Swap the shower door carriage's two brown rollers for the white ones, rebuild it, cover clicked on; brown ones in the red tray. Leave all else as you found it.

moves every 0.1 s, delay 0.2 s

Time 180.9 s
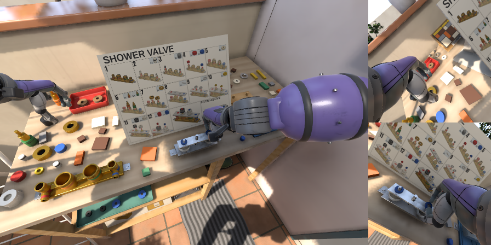C552 R521608322500600500467500594008t518530607i518561608m506545563r490543556e598533281 L404585329500600500500500400052t515487624i523420625m506420626r490460566e373532236 E500552

R500504500
R500502500
hold
hold
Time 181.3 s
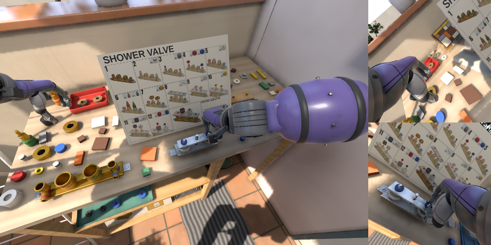C552 R521609322500600500467500594008t518530607i518561608m506545563r490543556e598534281 L404585329500600500500500400052t515487624i523420625m506420626r490460566e373532236 E500552

Rt499505497i501495498
Rt500502499i501498499
Rt500499500i500501500
R500498500t500498500
R500489500t500497500i499502500
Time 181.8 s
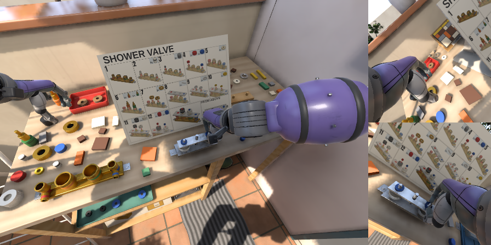C552 R521609322500600500467500594008t517530607i518562608m506545563r490543556e598534281 L404585329500600500500500400052t515487624i523420625m506420626r490460566e372532236 E500552

R500479500t500495500i499506500m500499503r500499503
R500474500i499506500m500499507r500499505
R500476500m500498507r500498506e501484499
R500486500m500500506r500499506
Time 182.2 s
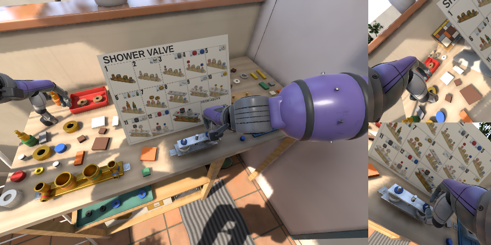C552 R521603322500600500467500594014t517526607i517565608m506544565r490542558e599530280 L404585329500600500500500400052t515487624i523420625m506420626r490460566e373532236 E500552

Rm500500505r500499505
Rt500501499
hold
hold
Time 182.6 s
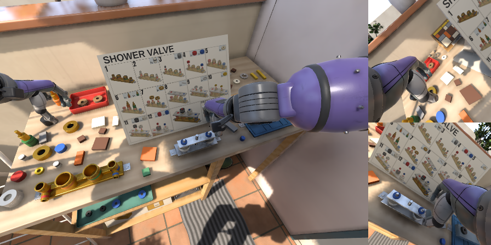C552 R521598322500600500467500594016t518525607i517568608m506543573r490540565e599527280 L404585329500600500500500400052t515487624i523420625m506420626r490460566e373532236 E500552

Rt500498504i500504505m500500504
Rt500488514i501515515m499505523
Rt500475517i502528516m499529544
Rt498469513i504531510m500552545
Rt500474504i505518503m501556528
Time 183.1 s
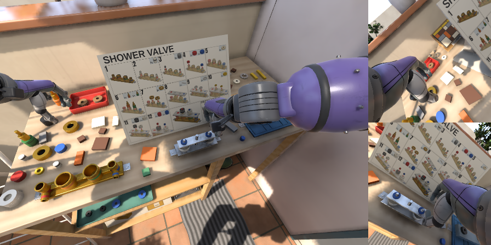C552 R521598322500600500467500594027t518519615i517579619m506544588r490540566e599527280 L404585329500600500500500400052t515487624i523420625m506420626r490460566e373532236 E500552

Rt498485499i505508499m502535507
Ri503503499m501518500
Ri502503499
hold
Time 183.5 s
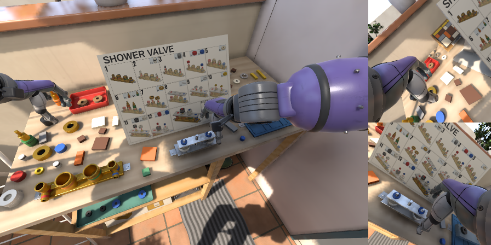C552 R521598322500600500467500594096t516489623i523602625m506601625r490540566e599527280 L404585329500600500500500400052t515487624i523420625m506420626r490460566e373532236 E500552

hold
R511497505500502500500t500506501i500498500m500498500
R522494511500503500500t500512501i500493500m500492500
R530494515500503500500t500516501i500489500m500488500
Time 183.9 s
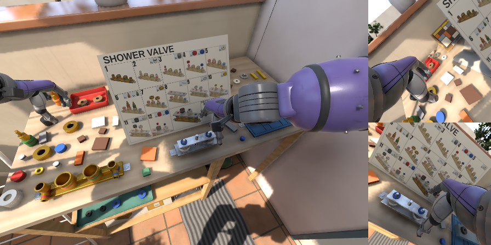C552 R521598322500600500467500594096t515488623i524604625m507606625r490540566e600527279 L404585329500600500500500400052t515487624i523420625m506420626r490460566e373532236 E500552

R533497516500503500500t500514500m500488500
R535500517500503500500t499513500i500490499m500488500e516496482
R536500517500503500500t499514500i500488500m500488500e514495483
R536500517500504500500t500514500i500487500m500488500e511498485
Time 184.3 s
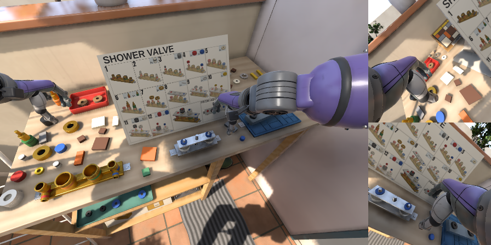C552 R536596330500600500472500596070t515507624i524591625m506592625r490540566e607525272 L404585329500600500500500400052t515487624i523420625m506420626r490460566e372532236 E500552

R535500517500504500500t500505500i500487500m500488500e509500487
R535500518501504500500t500503500i500495500m500489500e508498488
R535501517500503500500t500502500i500495500m500495500
R536499517500503500500t500502500i500497500m500496500
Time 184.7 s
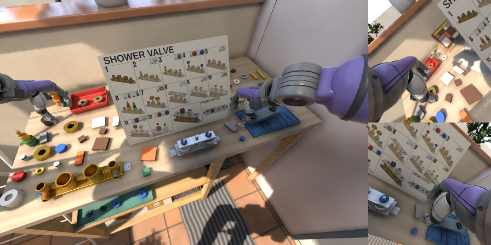C552 R550597336500600500477500597045t515518624i524577625m506579625r490540566e611525266 L404586329500600500500500400052t515487624i523420625m506420626r490460566e373532236 E500552

R535500516500503500500t500499500i500499500m500499500
R534499517501504500500t500504500i500498500m500496500r500500499
R534500517501504499500t500501500i500500501m500499500r500500501
R536501517500504499500t500505500i500497500m500498500r500500499
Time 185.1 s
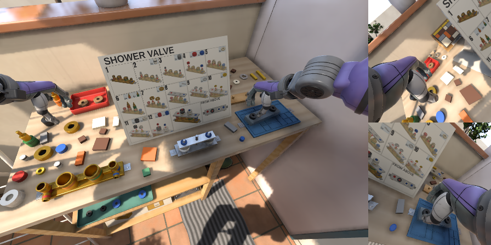C552 R565597343499600500482500598041t515518624i524574625m506574625r490540566e614525262 L404586329500600500500500400052t515487624i523420625m506420626r490460566e373532237 E500552

R535502517500503500500t500499500i500499500m500501500r500500501
R535505517500503500500t500499500e499500502
R531510515500503500500i500501500e497502506
R522516511500503500500m500501500e496505507
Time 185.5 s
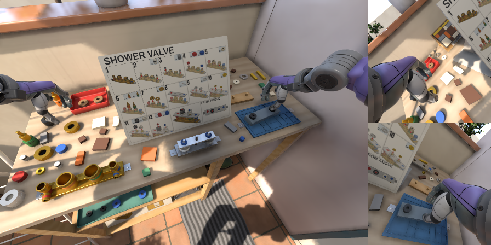C552 R581598351499600500487500599036t515521624i524572625m506572625r490540566e614526262 L404586329500600500500500400052t515487624i523420625m506420626r490460566e373532237 E500552

R512520506501502499500
R505514502501501499500
R501506500500501500500
hold
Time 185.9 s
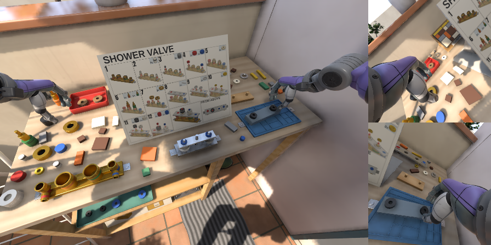C552 R589604354500600500490500600038t515520624i524573625m506573625r490540566e612527264 L404585329500600500500500400052t515487624i523420625m506420626r490460566e372532236 E500552

hold
hold
hold
hold
R501504501t500502500i500499500m500499500
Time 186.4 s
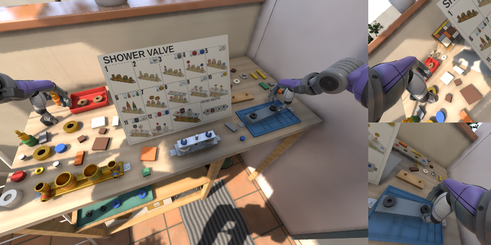C552 R589604354500600500491500600038t515520624i524573625m506573625r490540566e612527264 L404585329500600500500500400052t515487624i523420625m506420626r490460566e373532236 E500552

R501509501t501507499i500497499m500497499r500500498
R500511501t500502500i500499500m500499500r500500499
R500509500t500505500i500497500m500497500
R500505500t500498501i500501501m500500501r500500501
R500502500
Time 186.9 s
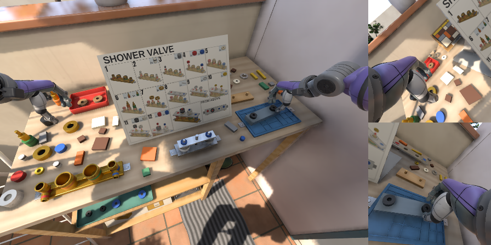C552 R589608355500600500491500600033t515524624i524571625m506572625r490540565e611529266 L404585329500600500500500400052t515487624i523420625m506420626r490460566e373532236 E500552

Rt500497500i500501500m500501500
hold
Rt500504500i500496500m500496500
Rt500505500i500495500m500495500
Rt500505500i500495500m500495500
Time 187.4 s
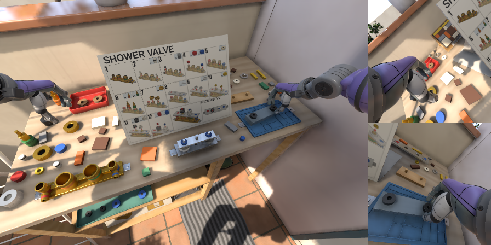C552 R589609355500600500491500600035t515522624i524571625m506571625r490540566e611529266 L404585329500600500500500400052t515487624i523420625m506420626r490460566e373532236 E500552

Rt500505500i500494500m500495500
Rt500504500i500495500m500495500
Rt500504500i500494500m500495500
Rt500502499i500498499m500499499
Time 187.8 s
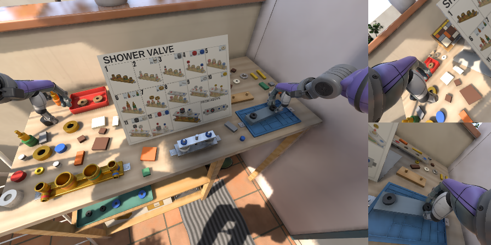C552 R589609355500600500491500600022t515528625i524565626m506565626r490540566e611529266 L404585329500600500500500400052t515487624i523420625m506420626r490460566e373532236 E500552

Rt500508497i499496498m500497498r500500499
Rt501514496i499495498m500495498r500500497
Rt501516496i499493498m500494498
R500499500t501514496r500500497
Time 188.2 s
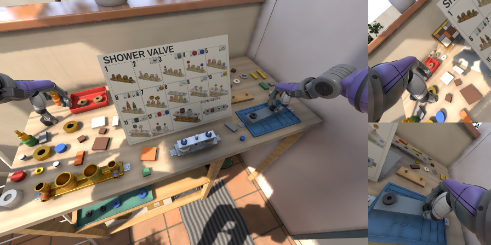C552 R589609355500600500491500600020t515528624i524563625m506564625r490540565e611529266 L404585329500600500500500400052t515487624i523420625m506420626r490460566e373532236 E500552

R499490500i499492498r500500497
R497480499500501500500m499493497
R488473494500502500500r500500497
R477472488500503500500
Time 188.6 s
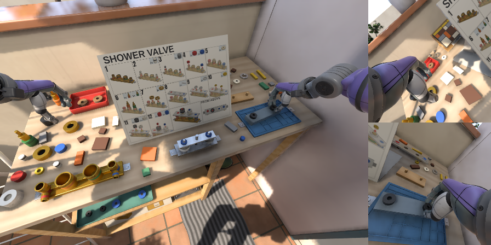C552 R589605354500600500491500600019t515530624i524564625m507564625r490540561e612528264 L404585329500600500500500400052t515487624i523420625m506420626r490460566e372532236 E500552

R466480483500504500500r500501497e503491495
R458490480500504500500e499492501
R454497478500504500500
R454499477499504500500m500494498r500501498
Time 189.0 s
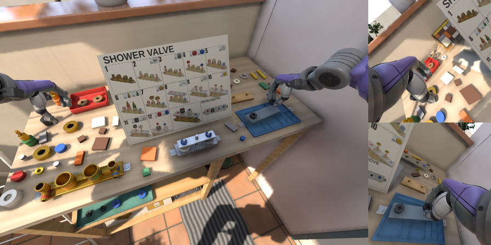C552 R577596349500600501496499600019t515530624i524563625m506563625r490541558e613524262 L404585329500600500500500400052t515487624i523420625m506420626r490460566e372532236 E500552

R454501477499504500500
R455500478500504500500
R453501477500504500500e485499521
R453500478499504500500e479498526
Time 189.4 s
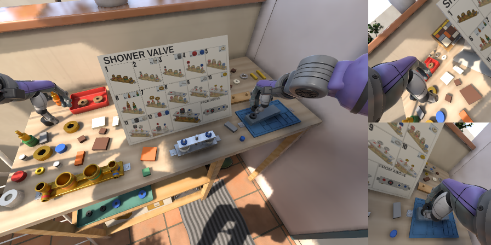C552 R558596339500600501502499600019t515530624i524563625m506563625r490542556e610525267 L404586329500600500500500400052t515487624i523420625m506420626r490460566e373532236 E500552

R455500478499504500500e476500527
R455500478500504500500e475501527
R456502478500504500500e470504528
R459504480500504500500e467506527
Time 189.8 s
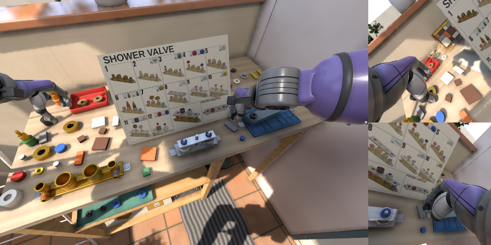C552 R537596329500600500508500600019t515530624i524563625m506563625r490542556e601524279 L404585329500600500500500400052t515487624i523420625m506420626r490460566e373532236 E500552

R469509485
R480511490499501500500
R491507496
hold
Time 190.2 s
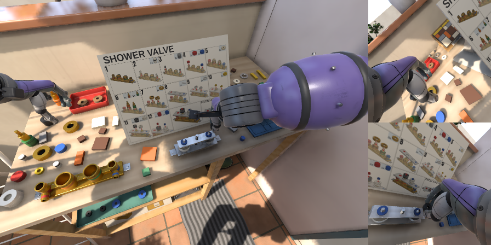C552 R522598322501600501513499599019t515530624i524563625m506563625r490542556e589528288 L405585329500600500500500400052t515487624i523420625m506420626r490460566e373532236 E500552

hold
hold
hold
hold
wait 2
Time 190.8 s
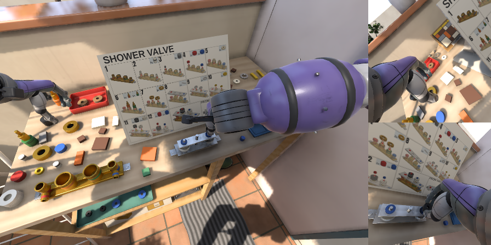C552 R520600322500600500513500599019t515530624i524563625m506563625r490542556e589528288 L404585329500600500500500400052t515487624i523420625m506420626r490460566e373532236 E500552

R500501499500501500500
R500503499
R500504500
R500504501
R500504500
R500505500
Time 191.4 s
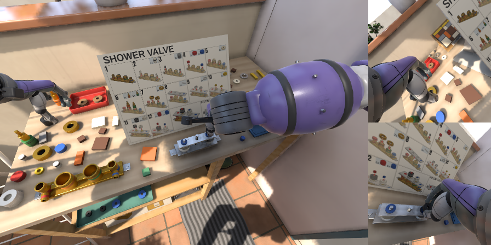C552 R520601322500600500514500599019t515530624i524563625m506563625r490542556e588529288 L404585329500600500500500400052t515487624i523420625m506420626r490460566e373532236 E500552

R500505500
R500504500
hold
hold
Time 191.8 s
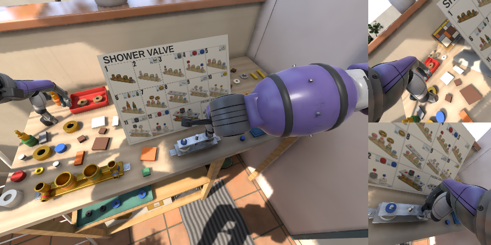C552 R520603321500600500514500599018t515530624i524563625m506563625r490542556e588531289 L404585329500600500500500400052t515487624i523420625m506420626r490460566e373532236 E500552

Rt501510497i499494498m500496498r500501500
R501500500500499500500t500503499i499498499m500499499
Rt500499500i500501500m500501500r500499500
R500500500500500500500t500499500i500502500m500502500r500499500
Rt500499500i500502500m500502500
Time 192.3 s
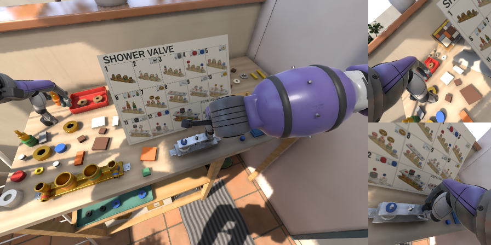C552 R520603321500600500513500599020t516529624i524563625m506563625r490543556e588531288 L404585329500600500500500400052t515487624i523420625m506420626r490460566e373532236 E500552

R500500501t500498500i500502500m500503500
R501502507t500495500i500506500m500505500r500500502
R499504514t499495500i500505500r500499505
R490503517t499497500r500499506e489500507
R483502513r500499506e483500510
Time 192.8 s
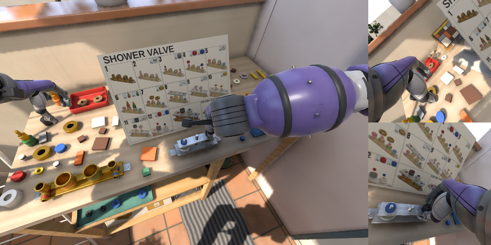C552 R520603323500600500514500599032t515521624i524568625m506568625r490542557e588531289 L404585329500600500500500400052t515487624i523420625m506420626r490460566e373532236 E500552

R486501492t502508500r500499505e490502506
R496500469t502508499e500502500
R510500468t501504500m500501500r500500502e511501494
R522501481e521499488
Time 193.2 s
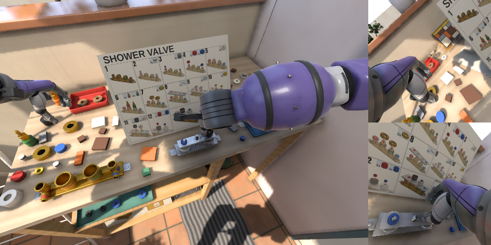C552 R515604323500600500514500599034t515521624i524570625m506570625r490540564e584531291 L405585329500600500500500400052t515487624i523420625m506420626r490460566e373532236 E500552

R528502486m499492498r500500501e526498484
R527502489i498495499m499487498e524498484
R514502508i496486499e510498493
R497501529i497485498m500499500e493497505
